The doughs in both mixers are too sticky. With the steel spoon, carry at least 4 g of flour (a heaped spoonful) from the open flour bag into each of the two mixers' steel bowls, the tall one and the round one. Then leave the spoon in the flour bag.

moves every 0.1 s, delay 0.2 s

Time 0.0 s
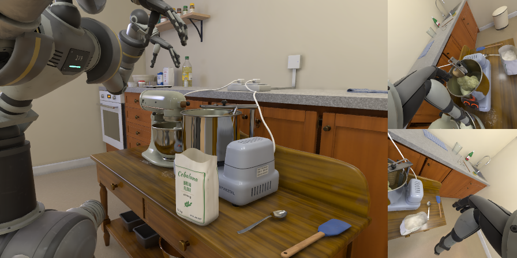C510 R481475422500600500599500487081t513490603i518589604m503590605r489590602l476588586e476436347 L471485510500600500401500513080t513510603i518411604m503410605r489410602l476412586e413503544

hold
R501504500e507510501 L501504500e503506499
R503513500500500501500e518528505 L502512500500500501500e510515498
R508527499500500504500e526542505 L504521499500500502500e515525497
R513539498501500507500e527547501 L503525499e514530496
R513540498501500507500e523546498 L500522500e511529496
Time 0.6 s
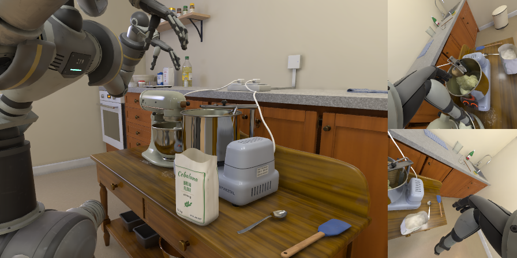C510 R483482422497600500599503487081t513490603i518589604m503590605r489590602l476588586e483446349 L472490509498600500401498513080t513510603i518411604m503410605r489410602l476412586e416509543

R510533499501500506500e519538499 L497516501500500499500e507524497
R506521500500500504500e511524499 L497509501500500499500e502513499
L497502500500500499500
L497498500500500499500
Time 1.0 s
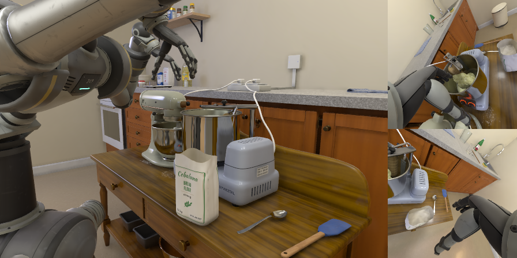C510 R487496421488599501598512487081t513490603i518589604m503590605r489590602l476588586e491463348 L472498510499600500401499513080t513510603i518411604m503410605r489410602l476412586e419520542

hold
hold
hold
hold
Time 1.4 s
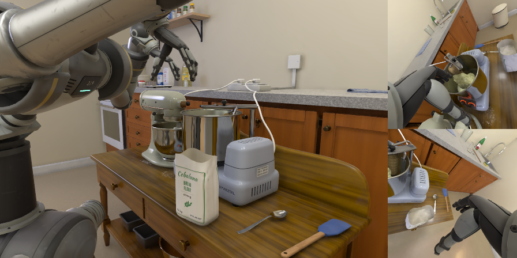C510 R487496421488599501598512487081t513490603i518589604m503590605r489590602l476588586e491463348 L471497510500600500401500513080t513510603i518411604m503410605r489410602l476412586e419520542

Rr500495501l500499500
Ri501500500m501500500r500472498l501485506
Ri502500500m502500500r501448478l504459500
Rr502453460l506447479
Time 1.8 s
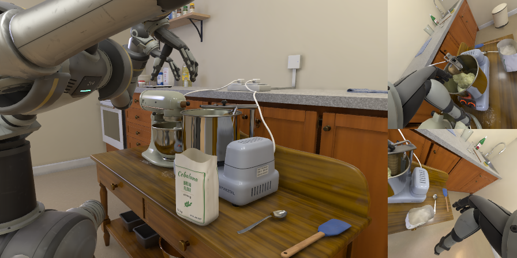C510 R487496421488599501598512487081t513490603i518589604m503590605r489581603l477584588e491463348 L471497510500600500401500513080t513510603i518411604m503410605r489410602l476412586e419520542

Rr501474458l504462462
Rr501493476l501485465
Rr500499493l501499483
Rr500500496l501500495
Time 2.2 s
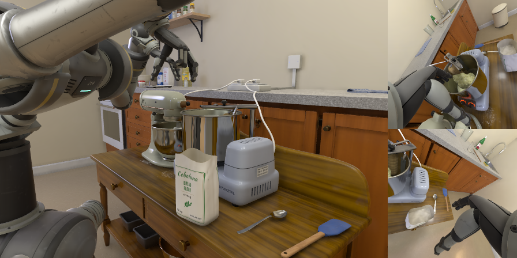C510 R487496421488599501598512487081t513489603i520589604m505590605r491534560l482532557e491463348 L471497510500600500401500513080t513510603i518411604m503410605r489410602l476412586e419520542

R501502500501501499500t500503501i500494501m500497500l501501497
R505506500501503498500t500506501i500491501m500493500e499498497
R510513500501506497500t500509501i500489501m500490500e497494498
R517520500501510496500t500511500i500489500m500489500e498496500
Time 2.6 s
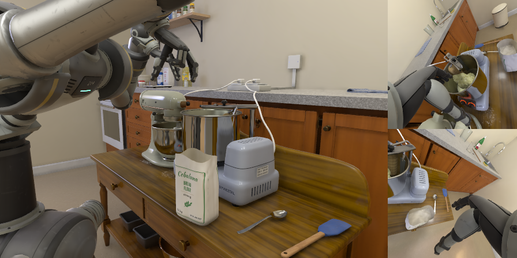C510 R488497421489599502598511486080t513492604i520583605m505587605r491534556l482533550e491462348 L471497510500600500401500513080t513510603i518411604m503410605r489410602l476412586e419520542

R522528499502512496500t500511500i500489500m500489500
R526534499502512497500t500511500i500489500m500489500
R528538499502512499500t500511500i500490500m500489500
R529540499502512501500t500511500i500489500m500489500
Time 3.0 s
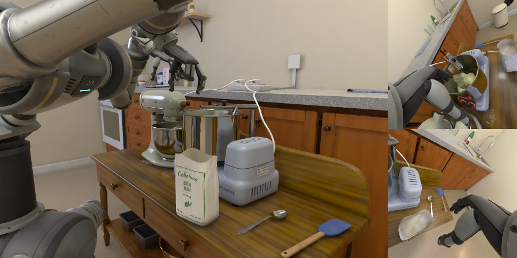C510 R497509421495600506595506470053t513505604i520570606m505573605r491534556l482533550e492465348 L471497510500600500401500513080t513510603i518411604m503410605r489410602l476412586e419520542

R529540498502511502500t500511500i500495500m500489500
R530541498502511502500t500510500i500495500m500495500
R530542497502512502500t500503500i500496500m500495500
R529542498502512503500t500503500m500497500
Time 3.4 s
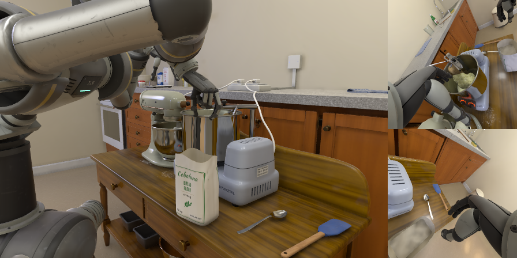C510 R510526421494599509588510454030t513518605i520560606m505560605r491534556l482533550e494477348 L471497510500600500401500513080t513510603i518411604m503410605r489410602l476412586e419520542

R529541497501512503500t500505499i500496499m500496499r500500499
R528541498501513502500t499500500i500499500m500499500
R528541498501513502500t500501500
R529542497501513503500i500501500
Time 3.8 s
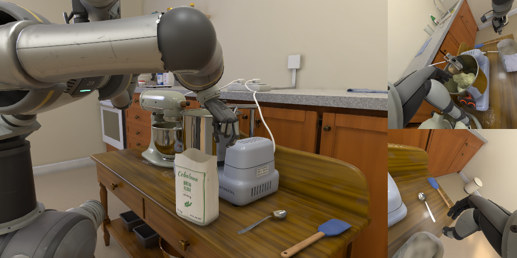C510 R522544420492599513578514439022t513522604i520556605m505557605r491534555l482533550e496488350 L471497510500600500401500513080t513510603i518411604m503410605r489410602l476412586e419520542

R528542497501513503500
R528541498500513502500
R527541499500512502500
R525540499500511502500
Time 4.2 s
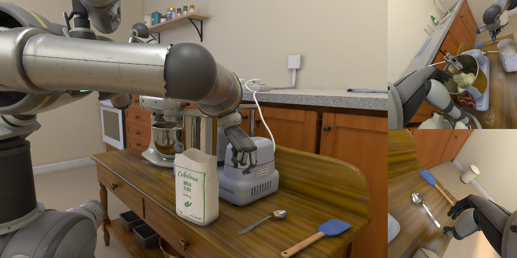C510 R534562418490598515563518425023t513522604i520557605m505557605r491534555l482533550e497499357 L471497510500600500401500513080t513510603i518411604m503410605r489410602l476412586e419520542

R520539498500510501500
R513537499500506501500
R507535499500503500500
R502532500e493526508
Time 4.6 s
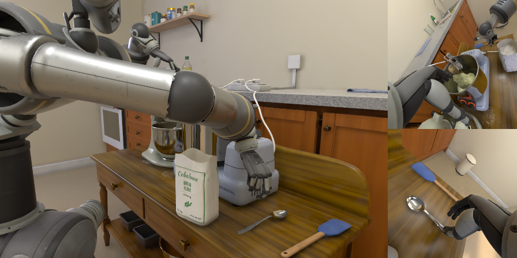C510 R543579418489598517552520417023t513522604i520557605m505557605r491534555l482533550e496509365 L471497510500600500401500513080t513510603i518411604m503410605r489410602l476412586e419520542

R500527500e492528505
R500520500e493521504
R500511500e496511503
Re498505501
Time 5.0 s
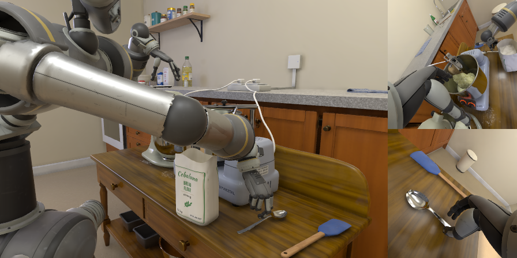C510 R544591418490598517551519416023t513522604i520557605m505557605r491534555l482533550e493519368 L471497510500600500401500513080t513510603i518411604m503410605r489410602l476412586e419520542

R500501500
R500501500
hold
R500501500t500501500m500499500
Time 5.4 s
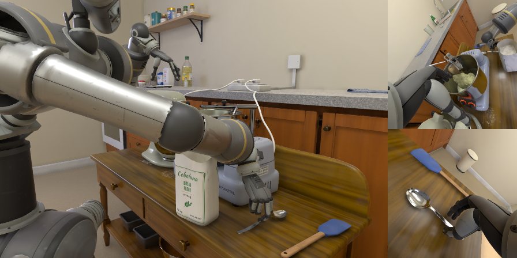C510 R544592418490598517551519416023t513522604i520557605m505557605r491534555l482533550e492521368 L471497510500600500401500513080t513510603i518411604m503410605r489410602l476412586e419520542

R499503499499501500500t500506499i500498500m500497499
R499505498t500501500i500501500m500499500
R499505497499501500500t500506499i500497500m500497499e497508499
R499505497499502499500t500498500i501500500m500500501e497509498
R499505498i500499500e497508500
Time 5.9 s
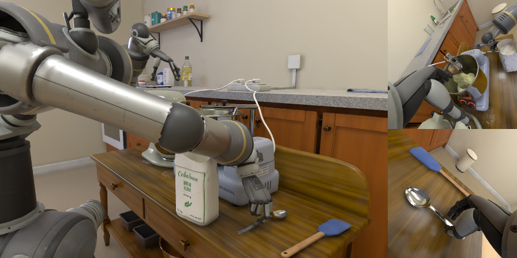C510 R543594417490598516550519416019t513525604i520556605m505556605r491534555l482533550e491522369 L471497510500600500401500513080t513510603i518411604m503410605r489410602l476412586e419520542

R500505499m500501500
R500505499
R499506500
R500506500
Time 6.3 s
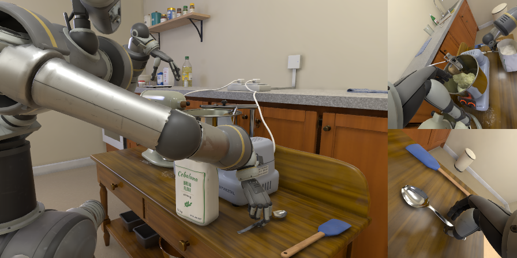C510 R543596416491598515549517415020t513523604i520555605m505556605r491534555l482533550e490525369 L471497510500600500401500513080t513510603i518411604m503410605r489410602l476412586e419520542

R500506500
R500506500
R499507500
R500500500i501502501
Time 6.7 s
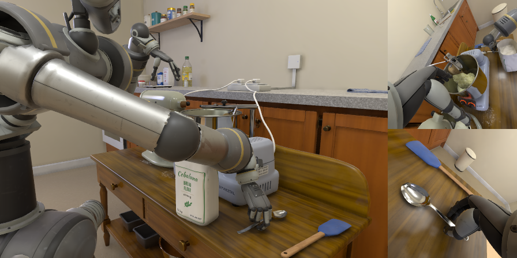C510 R543598416492598515549517415019t513523604i519554605m505556605r491534555l482533550e490526370 L471497510500600500401500513080t513510603i518411604m503410605r489410602l476412586e419520542

R499500501m500501501
Ri501503501
hold
hold
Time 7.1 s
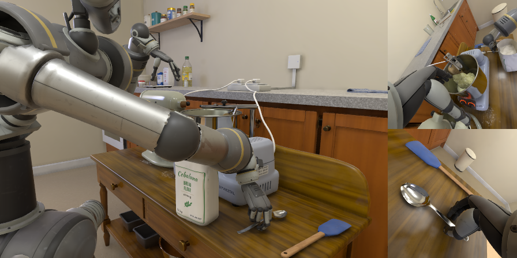C510 R543598416492599515549517415020t513523604i520555605m505556605r491534555l482533550e490526369 L471497510500600500401500513080t513510603i518411604m503410605r489410602l476412586e419520542

Ri500503501
Rt500501501i500500501m500498500
R500502500t500504500i500496500m500495500
Rt500504500i500495500m500495500
R499503500t500505500i500494500m500495500
Rt500504500i500495500m500495500
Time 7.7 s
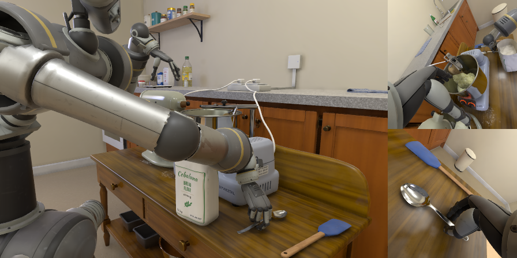C510 R543598416492599515549517415014t513526604i520552605m505552605r491534555l482533550e490526369 L471497510500600500401500513080t513510603i518411604m503410605r489410602l476412586e419520542

Rt500504500i500494500m500495500
Rt500504500i500494500m500495500
Rt500501500i500497500m500499500
Rt501508498i499498499m500497498
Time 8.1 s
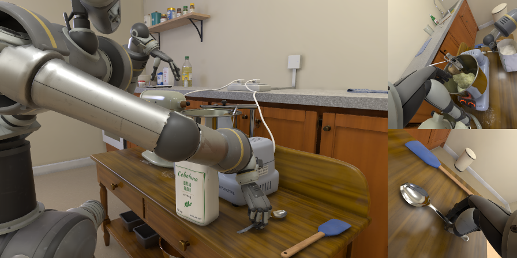C510 R543598416492599515549517415006t513528605i520546606m505547606r491534555l482533550e490526369 L471497510500600500401500513080t513510603i518411604m503410605r489410602l476412586e419520542

Rt502515495i499496498m500495497r500500498l500500498
Rt502519493i498494497m500493496
Rt502517493m499492496r500500497
Rt501512495i499493497m499491496l501500498
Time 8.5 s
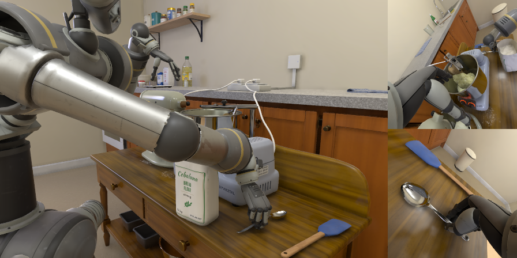C510 R543598416491598515549518415000t513534603i519543605m506546605r492534554l482533548e490526369 L471497510500600500401500513080t513510603i518411604m503410605r489410602l476412586e419520542

R500500500i499493497r500500498
R500497500t501511496r500500498l501500498
R500492500m499494497r500500498l500500498
R501486500
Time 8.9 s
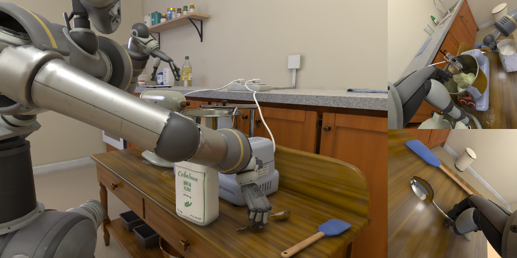C510 R543598416491598515549518415000t513534603i520543605m505544604r492534551l483533546e490526369 L471497510500600500401500513080t513510603i518411604m503410605r489410602l476412586e419520542

R500480500t501512495r500500498l500500498
R500474501
R500470500t502510496r500501498l500501499
R500474500l500501499
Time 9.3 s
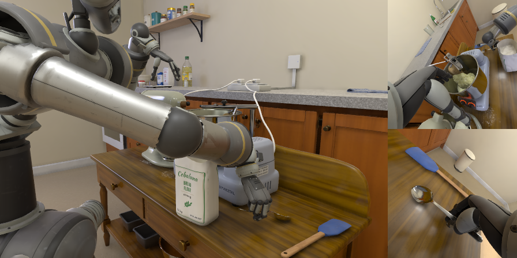C510 R543590417491598515549518415000t513537602i520542604m504542603r492534549l482533544e492522367 L471497510500600500401500513080t513510603i518411604m503410605r489410602l476412586e419520542

R500480500
R500489501m501496498r500501499l500501499
hold
hold
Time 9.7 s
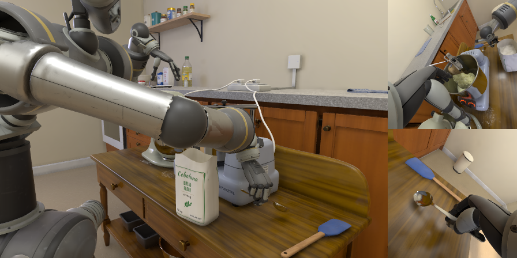C510 R543581417491598515549518415000t513538602i520542604m504542603r492535548l482534543e493517364 L471497510500600500401500513080t513510603i518411604m503410605r489410602l476412586e419520542

Rr500501499
R500501499
R501502498499500500500
R502504496498500499500
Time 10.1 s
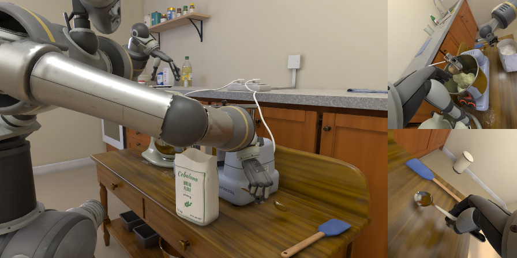C510 R543581416491598515549518415000t513537602i520542604m506541603r492536547l482535543e493517364 L471497510500600500401500513080t513510603i518411604m503410605r489410602l476412586e419520542

R504506493497500499500
R506509490497500498500
R506511490497500498500
R505513491497500498500
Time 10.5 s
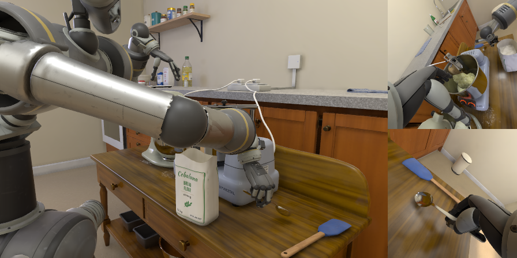C510 R545583413493599511549513414000t513537602i520542604m506541603r492536547l482535543e493518365 L471497510500600500401500513080t513510603i518411604m503410605r489410602l476412586e419520542

R503513494
R502514497499500499500
R501515498
R500515499
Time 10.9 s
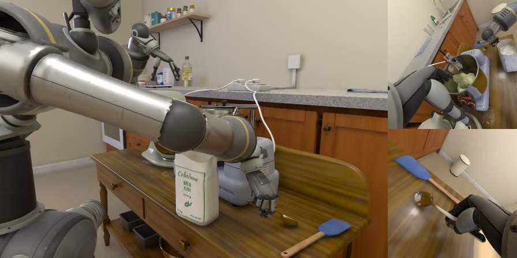C510 R547589410495600509549510414000t513537602i520542604m506541603r492536547l482535543e492520366 L471497510500600500401500513080t513510603i518411604m503410605r489410602l476412586e419520542

R500514498499500499500
R501513499
R500511499
R500507500e496508502
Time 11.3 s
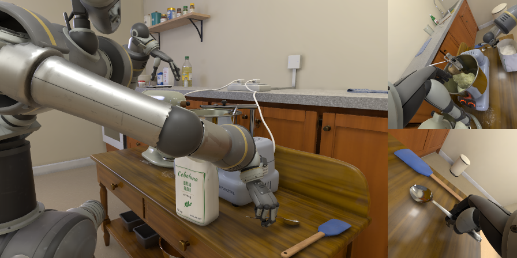C510 R547595410496600507550509414000t513537602i520542604m506541603r492536547l482535543e491523368 L471497510500600500401500513080t513510603i518411604m503410605r489410602l476412586e419520542

Re497507501
R500501500
hold
hold
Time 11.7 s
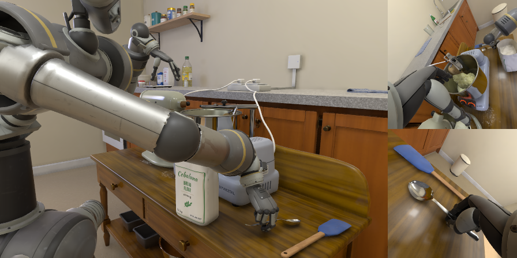C510 R547597410496600507550509414000t513537602i520542604m506541603r492536547l482535543e490526368 L471497510500600500401500513080t513510603i518411604m503410605r489410602l476412586e419520542

Ri498494498
R501499501500499501500t500504498i499499499m499500500r500499501l500500501
Rt500494501i500506500m500508501r500499503l501499504
R500499500500500500500t499486502i501511501m501512502r500498507l501498506
Ri501510501m500512502r500499505
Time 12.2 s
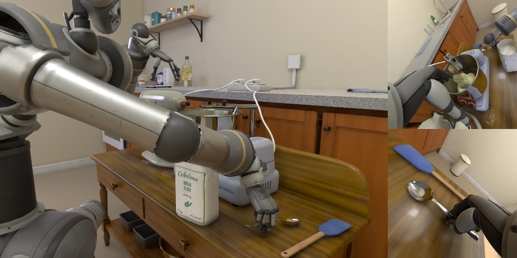C510 R547597410495600507550509414000t513537602i520543605m505542603r492535547l482535543e490525368 L471497510500600500401500513080t513510603i518411604m503410605r489410602l476412586e419520542

R500500500i500508500m500508501l500499503
Ri500504500r500500502
Rl500500502
hold
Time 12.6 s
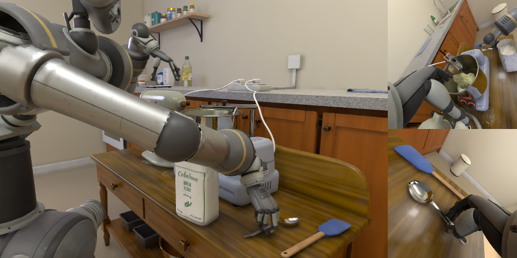C510 R547597410495600507550509414018t512524604i520554605m506555605r492534553l482533549e490525368 L471497510500600500401500513080t513510603i518411604m503410605r489410602l476412586e419520542

Rt500499500r500500502l500500501
hold
R500501499500504500500
R499502499500507500500
R499502499500507499500
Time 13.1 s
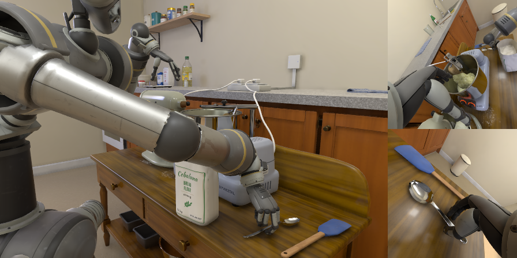C510 R547597410495600507549509414020t512523604i520556605m506556605r492534556l482533550e490526369 L471497510500600500401500513080t513510603i518411604m503410605r489410602l476412586e419520542

R499502499500506499500
R500501499500504500500
hold
hold
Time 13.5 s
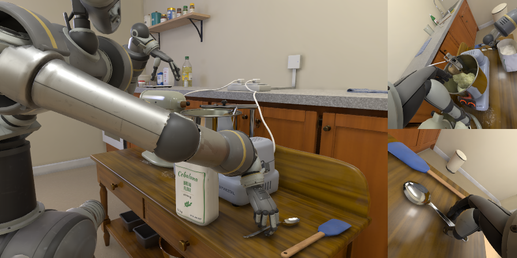C510 R547598409497600508541508409020t512523604i520556605m506556605r492534556l482533550e490526370 L471497510500600500401500513080t513510603i518411604m503410605r489410602l476412586e419520542

Rt500501500i500498500m500498500
Rt500505500i500495500m500495500
hold
Ri500495500m500495500
Rt500504500i500495500m500495500
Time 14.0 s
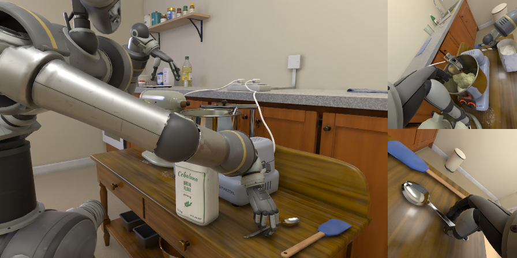C510 R547598409496600508540509409015t512525604i520553605m506553605r492534556l482533550e490526371 L471497510500600500401500513080t513510603i518411604m503410605r489410602l476412586e419520542

Rt500504500i500495500m500495500
Rt500504500i500494500m500495500
Rt500499500i499494500m499500500
Rt501504499i499498499m499497499
